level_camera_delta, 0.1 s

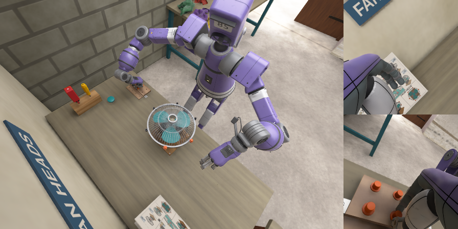R -186 1007 824, 0 100 0, 85 0 52, 2, tips 15 34 124, 16 58 126, 7 43 72, -10 40 64. L 218 681 181, -9 99 -5, 85 10 51, 64, tips 15 -7 124, 24 -86 125, 7 -87 125, -10 -40 66. Base. Camera 1040, 7 86 50, 100 -8 0

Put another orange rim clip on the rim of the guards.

R500485500500500500499t501509497i501491497m500500497r500500497 L500500500500500500501t500500500i500500500m500500500r500500500
